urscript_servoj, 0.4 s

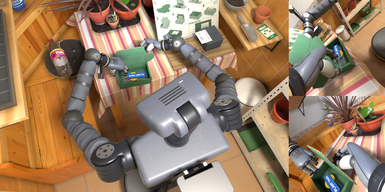R joints 40 36 -38 87 94 -45 25, 608 -83 893, -15 87 -46, 98 18 1, 0, tips 15 44 124, 22 53 126, 4 52 125, -12 51 122, -28 53 109. L joints 56 22 -47 81 83 -86 -54, 545 53 846, 2 -1 -100, 15 99 0, 21, tips 15 -28 123, 23 -64 124, 6 -63 123, -10 -43 58, -22 -41 53. Torso joints 617. Base. Camera -84 161 1880, 40 -16 -90, -38 -93 0
servoj([0.7048, 0.6331, -0.6635, 1.5161, 1.6407, -0.7836, 0.4447]) # right
rq_move(255) # right
set_thumb([0.015, 0.044, 0.124]) # right
set_index([0.022, 0.053, 0.126]) # right
set_middle([0.004, 0.052, 0.125]) # right
set_ring([-0.012, 0.051, 0.122]) # right
set_little([-0.028, 0.053, 0.109]) # right
servoj([0.9713, 0.3890, -0.8239, 1.4190, 1.4452, -1.5077, -0.9464]) # left
rq_move(199) # left
set_thumb([0.015, -0.028, 0.123]) # left
set_index([0.023, -0.064, 0.124]) # left
set_middle([0.006, -0.063, 0.123]) # left
set_ring([-0.010, -0.043, 0.058]) # left
set_little([-0.022, -0.041, 0.053]) # left
set_torso([0.617])
set_base([0.000, 0.000, 0.0000])

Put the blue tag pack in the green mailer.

servoj([0.7041, 0.6327, -0.6635, 1.5157, 1.6407, -0.7831, 0.4438]) # right
set_thumb([0.015, 0.046, 0.123]) # right
set_index([0.021, 0.049, 0.124]) # right
servoj([0.8715, 0.4190, -0.8146, 1.6828, 1.1886, -1.2806, -0.5810]) # left
rq_move(187) # left
set_thumb([0.015, -0.027, 0.123]) # left
set_index([0.024, -0.066, 0.126]) # left
set_middle([0.006, -0.067, 0.125]) # left
set_ring([-0.010, -0.041, 0.064]) # left
set_little([-0.021, -0.039, 0.059]) # left
set_base([0.000, 0.000, -0.0002])
